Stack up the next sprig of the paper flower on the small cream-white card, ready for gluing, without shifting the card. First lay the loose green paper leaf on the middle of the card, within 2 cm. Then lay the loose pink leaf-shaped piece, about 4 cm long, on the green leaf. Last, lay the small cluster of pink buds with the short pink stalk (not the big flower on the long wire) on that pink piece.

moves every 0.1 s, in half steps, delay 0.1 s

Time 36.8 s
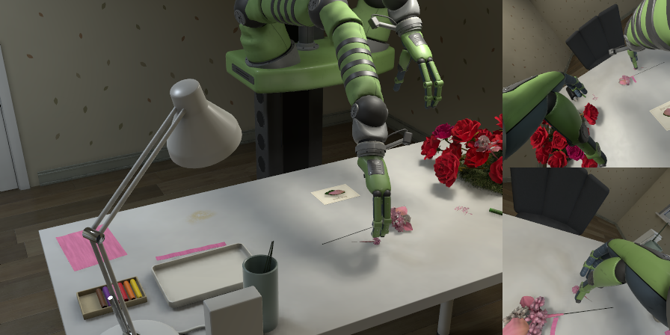C525 R560678550499600497497497400034t514516647i523565644m506565644e545583664 L594630626500600500460500592118t515527641i523390644m506390644e594523732

R483472492508460499500
R479476491508460501500
R479484491508460501500
R481492492508462501500
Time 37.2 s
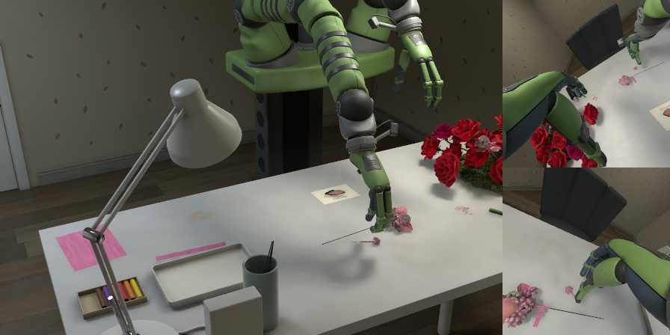C525 R558674549499600501518501402034t514516647i523565644m506565644e532579658 L594630626500600500460500592118t515527641i523390644m506390644e594523732

R485496494508464501500
R490498497506470501500
R494500501504478501500
R498498502502488500500
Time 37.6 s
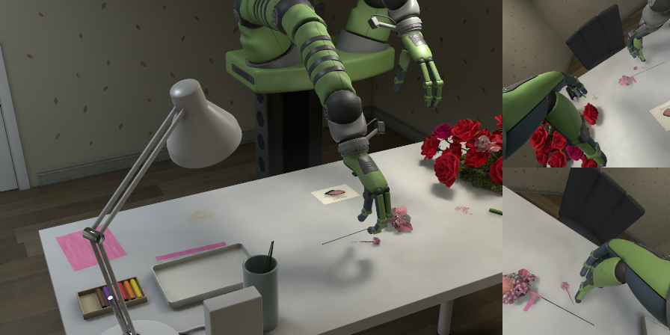C525 R555673548497600506541506409034t514516647i523565644m506565644e522584654 L594630626500600500460500592118t515527641i523390644m506390644e594523732

R500498504500494500500
R500498502500498500500
hold
hold
